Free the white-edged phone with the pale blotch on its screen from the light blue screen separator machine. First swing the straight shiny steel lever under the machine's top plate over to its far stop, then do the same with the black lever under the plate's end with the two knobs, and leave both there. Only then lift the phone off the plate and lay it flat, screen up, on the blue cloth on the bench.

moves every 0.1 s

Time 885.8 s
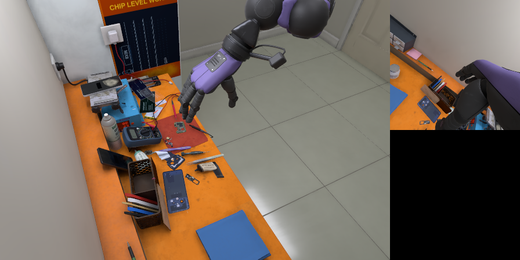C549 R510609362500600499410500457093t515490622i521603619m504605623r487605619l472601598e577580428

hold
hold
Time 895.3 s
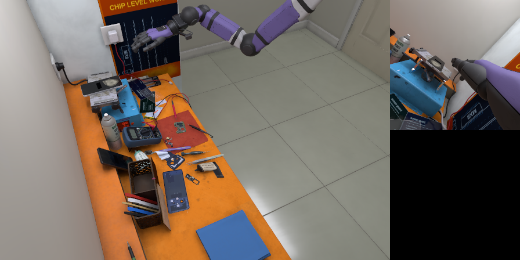C549 R451666508455587479422450463000t551592588i529625607m504581623r484595619l464597599e561662519

Rt481488507i501489507m501448452r507431450l516432470
Rt490495502i500492504l513466468
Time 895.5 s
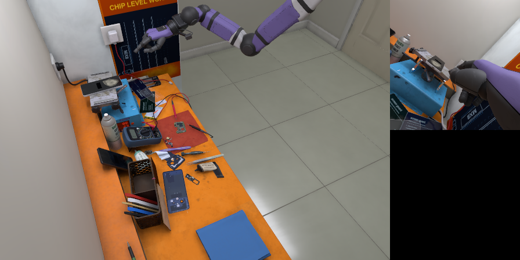C549 R451666508455587479422450463000t537581595i529616613m505532585r491531586l475538587e561662519

Rt497498500m500497490l507491483
Rt499497500m500499496r500499497
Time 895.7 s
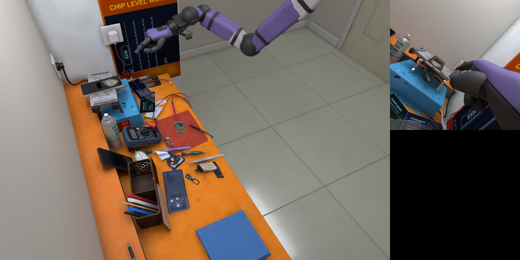C549 R451666508455587479422450463000t534581595i529612615m505529576r491526570l480529571e561662519

R498505498t500497501r500500499l501499497
R494513494t500498500l502499497
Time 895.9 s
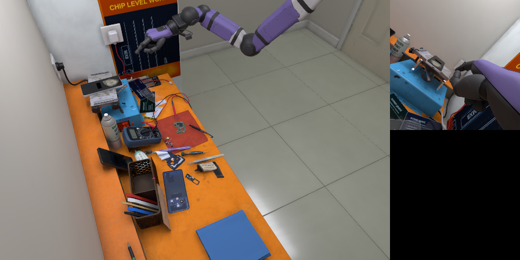C549 R451666508455587479422450463000t533579595i529611615m505529574r491526569l480529571e561662519

R488524488t499499500
R483534483l502500498
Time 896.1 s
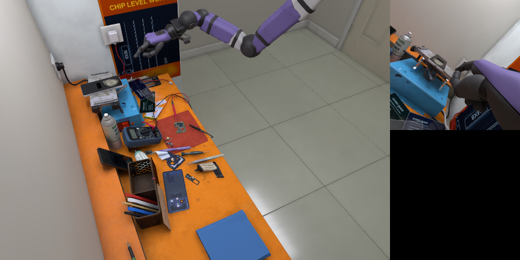C549 R448672506455587479422450463000t533578595i529611615m506529574r492526568l481528568e562663517

R480540480l501500498
R479540480
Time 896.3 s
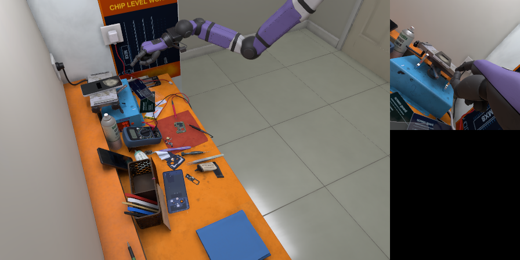C549 R444680501455587479422451463000t532578595i529611615m505529574r492526568l481528568e561663514

R478535481l501500498
R477527483
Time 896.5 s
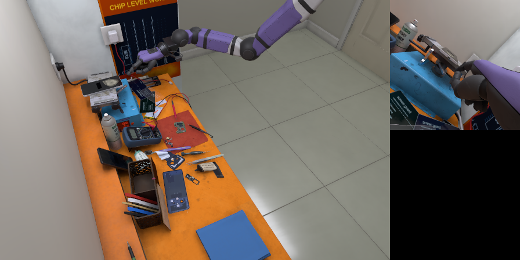C549 R439688497456587479421451463000t532578595i529611615m506529574r492526568l481528567e559663512

R477520484
R477516486l501500498
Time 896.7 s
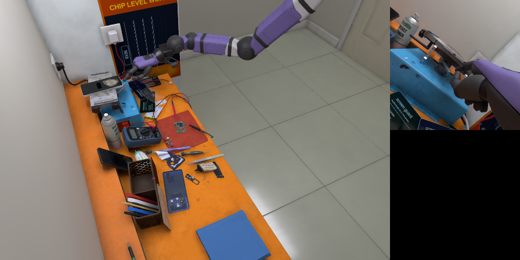C549 R434693494455587479422451463000t532578595i529611615m505529574r492526568l481528567e556661511

R486512488
R500507490
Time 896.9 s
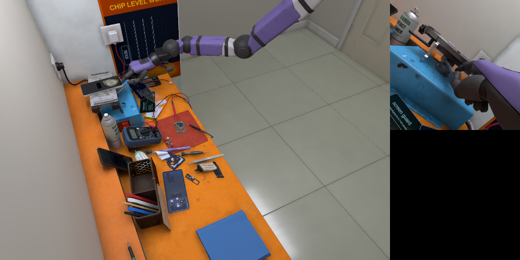C549 R430695491455587479422450463000t532578595i529611615m506529574r492526568l481528566e553659509

R513504491l501501499
R518502491
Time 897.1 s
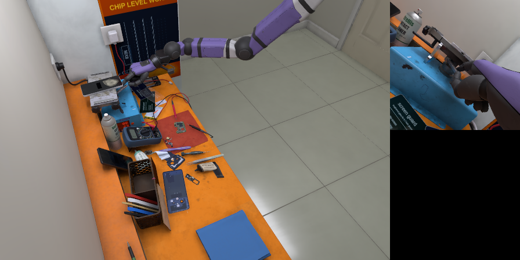C549 R433696489455587479422450463000t532578595i529611615m505529574r492526568l481528565e555661508

R516501490
R513501488i500499501
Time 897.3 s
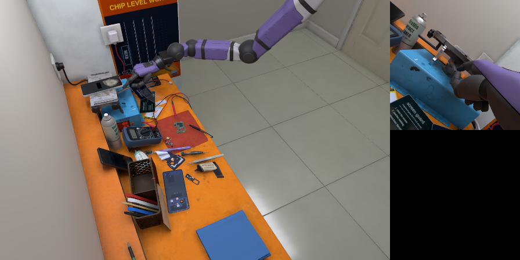C549 R436696487455587479422450463000t532578595i529611615m505529574r492526568l481529565e559663507

R510500488
R507499489
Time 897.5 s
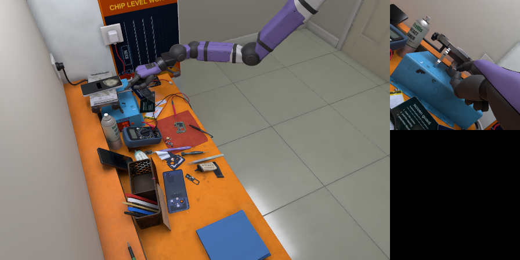C549 R438696485455587479421450463000t532578595i529611616m505529574r492526568l481529565e562665505

R506500491
R504500491i501501500
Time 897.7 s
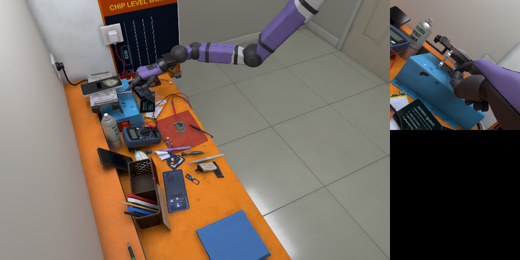C549 R440696483455587479421450463000t532578595i528610616m505529574r492526568l481529565e563666504

R503500493
Ri502500500
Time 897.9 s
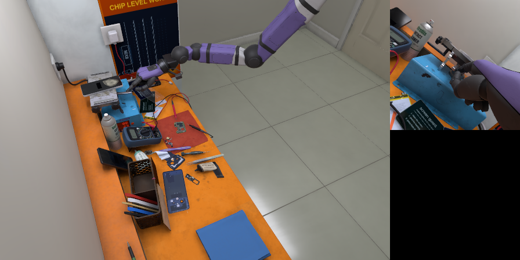C549 R440696482455587479421450463000t532578595i527610616m505529574r492526568l481529565e564667504

Ri503500499
R500500497
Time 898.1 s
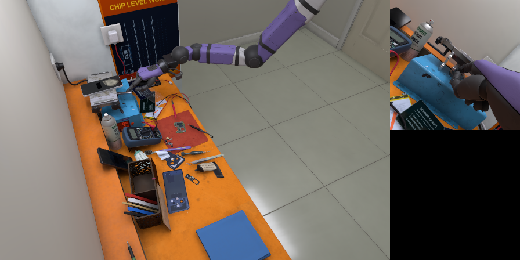C549 R440696482455587479421450464000t532578595i527610616m505529574r492526568l481529565e564667504

Ri504502498
R503497500i505500499
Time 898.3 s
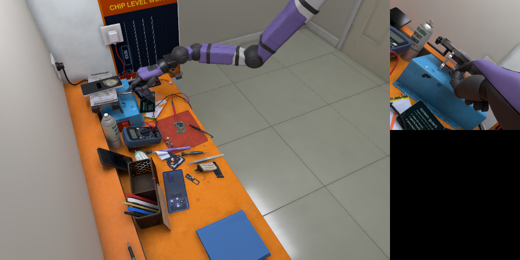C549 R440696481455587479421450464000t532578595i527610616m505529574r492526568l481529565e564667503

R508491505
R511486503504499500500i505499500
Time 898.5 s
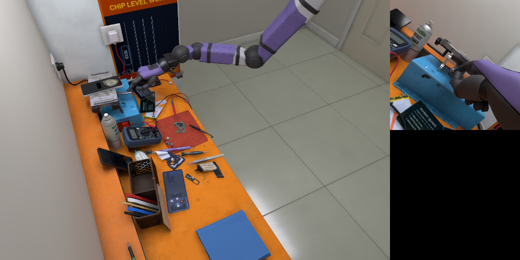C549 R442694482455587479421450464000t532578595i529609615m505529574r492526568l481529565e565667504

R512483495510501501500i502501500
R510483485514502501500i498501500
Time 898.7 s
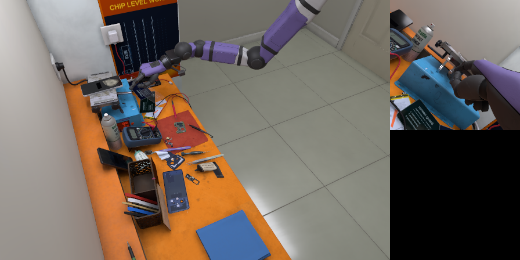C549 R444691482454588485421452461000t532578595i532609615m505529574r492526568l481529565e568669503

R509487477517503501500
R506489474518504501500
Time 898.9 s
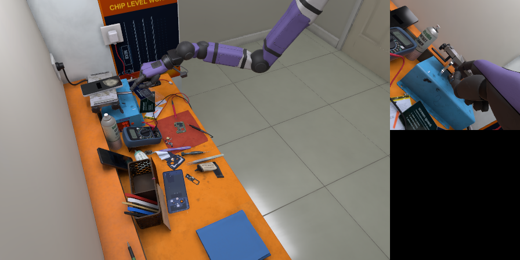C549 R446688478453588497421457457000t532578595i530610615m505529574r492526568l481529565e570670498

R506489472519504501500
R506490472519504501500
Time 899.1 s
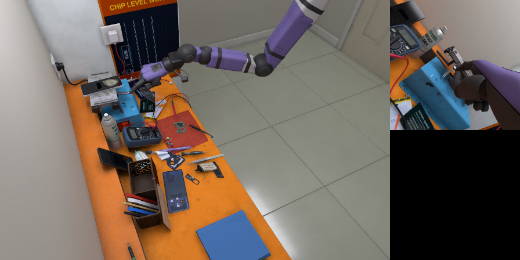C549 R447686472453588510420462454000t532578595i529610615m505529574r492526568l481529565e572671493

R506490473519504501500
R504492471519504501500
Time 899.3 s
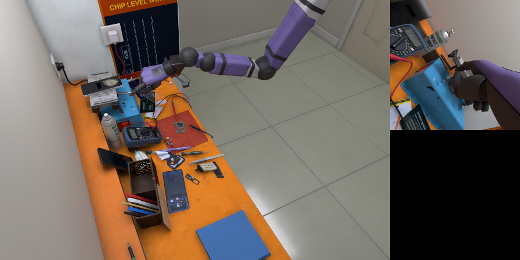C549 R449684468453586519419466452000t532578595i529610615m505529574r492526568l481529565e573671488

R501493469519504500500
R495498469516503500500
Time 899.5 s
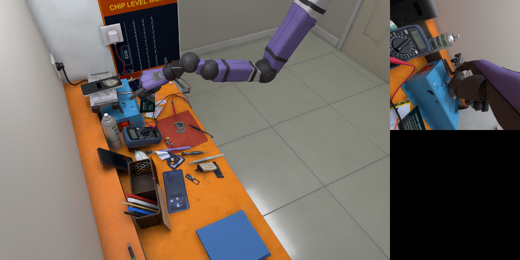C549 R449682461453581535418474450000t532578595i529610615m505529574r492526568l481529565e571669481

R485503472511502500500
R479509478506502500500
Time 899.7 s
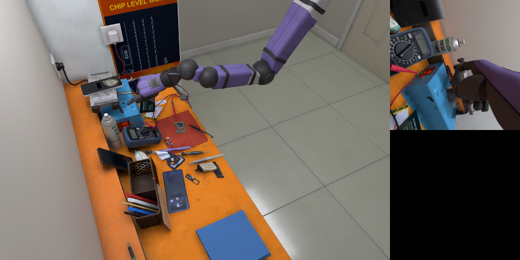C549 R447683455454578542417478449000t532578595i529610615m505529574r492526568l481529565e567666475

R476511484
R481513492
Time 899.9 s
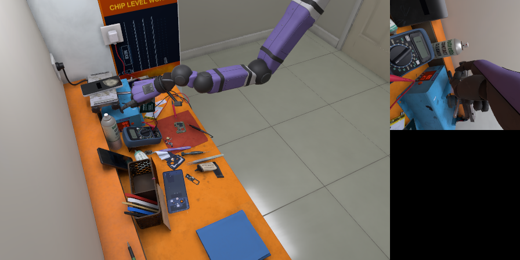C549 R442685451454577544416479449000t532578595i529610615m505529574r492526568l481529565e562662471

R485514501
R493512505
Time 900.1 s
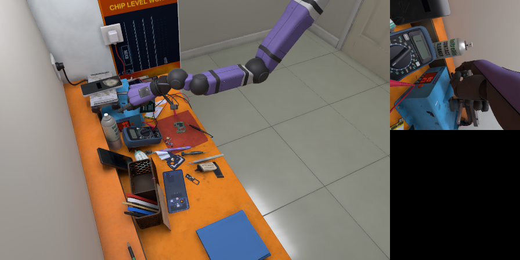C549 R439688451454577544416480449000t532578595i529610615m505529574r492526568l481529565e560661471

R501508506
R509505508
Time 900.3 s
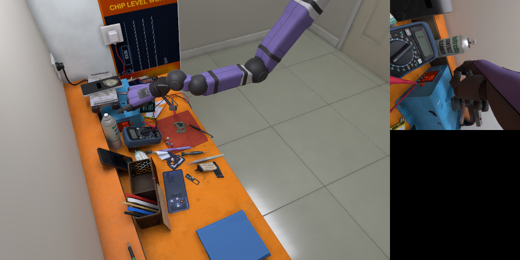C549 R438689452454577544416479449000t532578595i529611615m506529574r492526568l481529565e560661472

R513502511i500499501
R514501512
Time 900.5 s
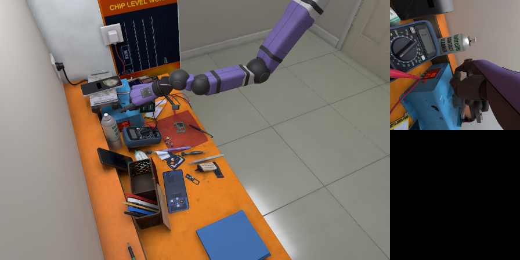C549 R441690454454577544416479449000t532578595i529611615m505529574r492526568l481529565e563663474

R512501512
R509500511
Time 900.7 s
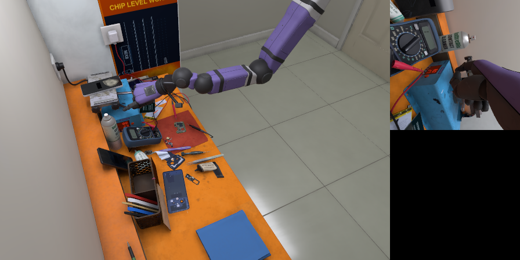C549 R444690457454577544416479449000t532578595i529611615m506529574r492526568l481529565e566665475

R507500510
R505500509
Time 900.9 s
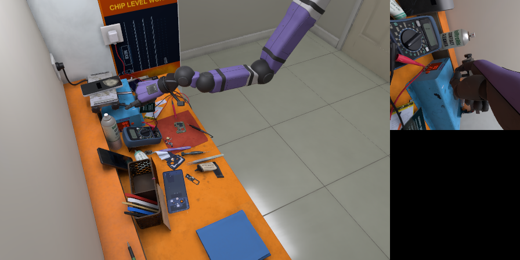C549 R445690459454577544416479449000t532578595i529611616m505529574r492526568l481529565e567667477

R503500509
R502500507
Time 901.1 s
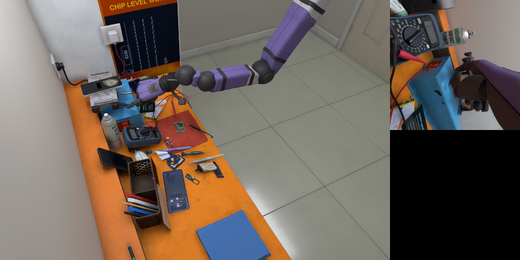C549 R446690461454577544417479449000t532578595i530612615m505529574r492526568l481529565e568667478

R501500504i498498501
hold
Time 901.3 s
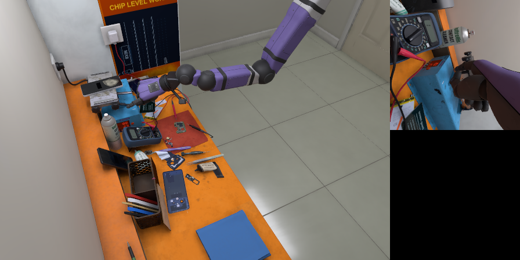C549 R446690461454577544417479449000t532578595i531613614m505529574r492526568l481529565e569668478

hold
R502494495i496496502
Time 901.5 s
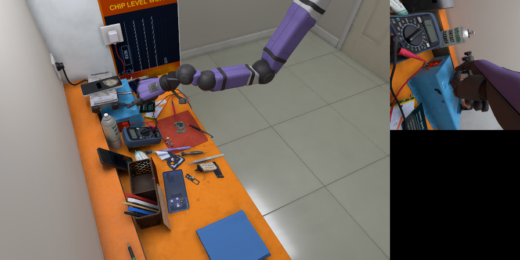C549 R446690461454577544417479449000t532578595i531613614m506529574r492526568l481529565e569668478

R503486490498503500500i496495502
R497480492493507501500
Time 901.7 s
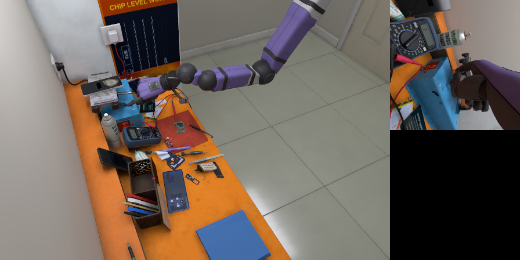C549 R447687459455578544416479450000t532578595i528610616m506529574r492526568l481529565e568667477

R490477498489511501500i500499500
R486476503487514501500i502501500
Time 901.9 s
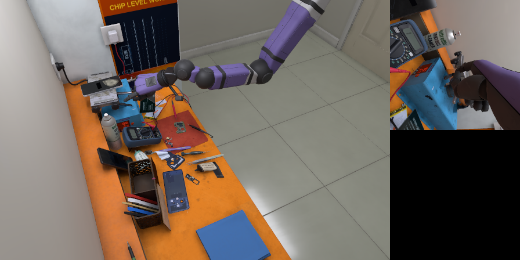C549 R445681459458582540412473462000t532578595i527609616m505529574r492526568l481529565e565665475

R486476503487514501500i502502499
R487479504487513501500
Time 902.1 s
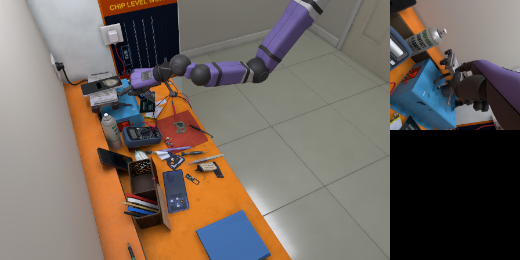C549 R442677459461585535408469474000t532578595i529610616m505529574r492526568l481529565e561662472

R487482506487513501500
R488484507487514501500
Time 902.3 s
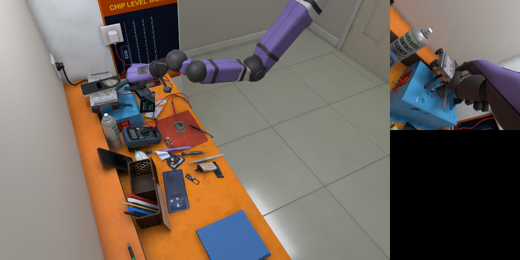C549 R439673461464588530407467486000t532578595i529610615m505529574r492526568l481529565e557659471

R488486507487514501500
R489488508487513501500
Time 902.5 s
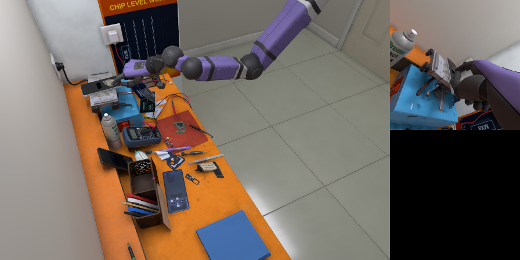C549 R437670462466591525406465499000t532578595i529611615m506529574r492526568l481529565e553656470

R490489509487513501500
R490491509487513500500
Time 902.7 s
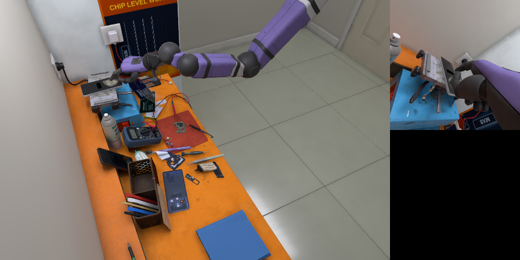C549 R435668464468593519407465512000t532578595i529611615m505529574r492526568l481529565e550653469

R490492509487514501500
R490492510487514501500
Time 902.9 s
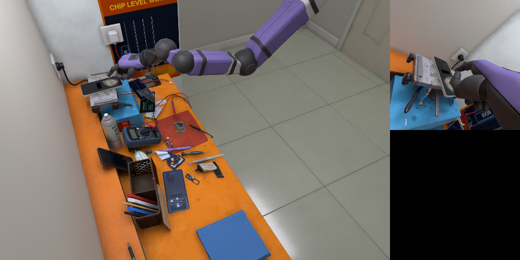C549 R432667465469594513409466525000t532578595i529611615m505529574r492526568l481529565e547650469

R491493510487513501500
R490493510487513501500
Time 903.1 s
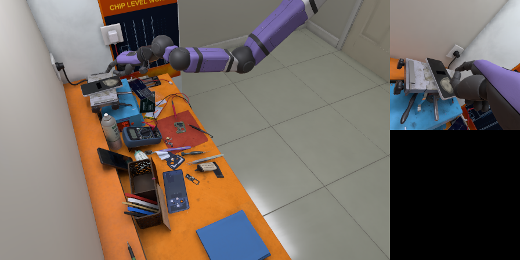C549 R430665467469595506412469536000t532578595i529611615m506529574r492526568l481529565e544647469

R491493510487513501500
R491492510487514501500
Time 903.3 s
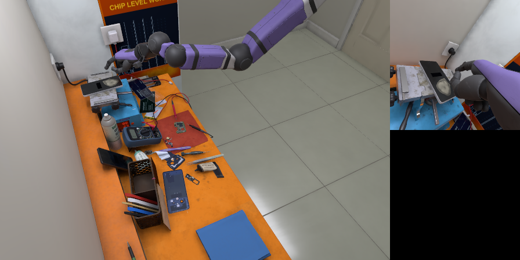C549 R428664469469595500417473548000t532578595i529611615m505529574r492526568l481529565e542645469

R491493510487514501500
R491493509487513500500
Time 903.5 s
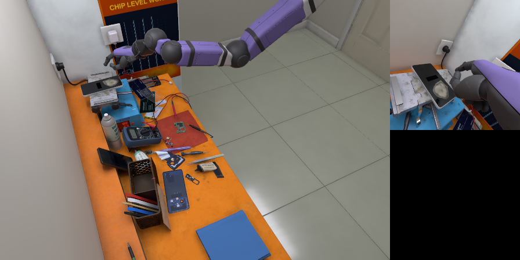C549 R427662471468595495421476556000t532578595i529611615m505529574r492526568l481529565e539641469

R491493509487513500500
R491493509488513501500
